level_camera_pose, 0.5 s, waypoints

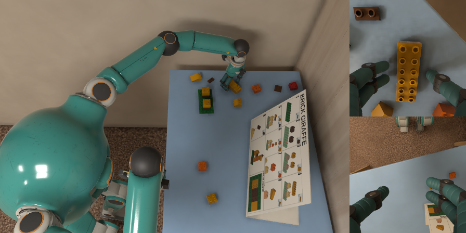R -73 899 283, 0 100 0, 22 0 97, 55, tips 0 -37 145, 12 35 146, -12 35 146. L 241 1232 913, -1 100 0, 81 1 59, 56, tips 0 37 145, 12 -36 146, -12 -36 146. Base. Camera 1253, -2 86 51, 100 2 0
R482725321500600500522500597055t500500500i500500500m500500500 L560808478499600500581501559056t500500500i500500500m500500500 B500500500

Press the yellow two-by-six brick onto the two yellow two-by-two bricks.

R482725321500600500522500597056t500499500 L560808478499600501581500559041t500492500i500507500m500508500
